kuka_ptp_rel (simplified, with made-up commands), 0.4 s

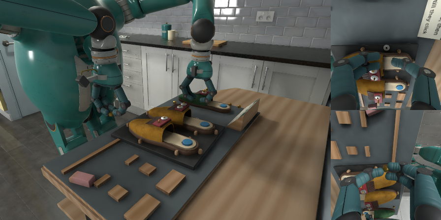R joints 93 64 -84 126 -89 76 79, 356 -152 933, 1 2 -100, -100 -4 -1, 4, tips 0 -13 130, 12 11 131, -12 6 130. L joints 108 49 -107 96 -75 63 60, 470 134 902, -2 1 -100, 100 -3 -2, 21, tips 0 19 130, 12 -19 130, -12 -18 130. Torso joints 478. Base. Camera 778 -489 1192, -53 73 -43, 81 58 0

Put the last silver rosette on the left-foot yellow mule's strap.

R: PTP_REL {A1 0.02, A2 -0.09, A3 -0.01, A4 0.00, A5 -0.01, A6 0.02, A7 0.09}
R: GRIP(0.0)
L: PTP_REL {A1 -4.29, A2 -1.13, A3 -1.24, A4 -1.47, A5 -3.07, A6 -3.45, A7 -1.28}
